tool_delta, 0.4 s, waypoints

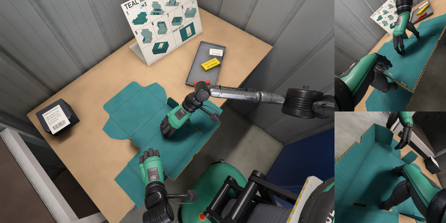R 38 689 240, -3 100 -1, -80 -3 -60, 96, tips 16 -12 122, 21 106 124, 4 107 125, -13 107 122, -28 104 102. L -46 652 89, -5 96 27, 22 28 -93, 50, tips 15 -13 125, 21 -78 125, 4 -78 125, -12 -79 122, -28 -81 109. Base. Camera 1504, -1 90 43, 100 1 0

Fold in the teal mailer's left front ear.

R502497518504502500493t498506501i500500500m499495502r500500499l500500500 L543480515484495480496t500496499i500500500m500500500r500500500l500500500 B500500500
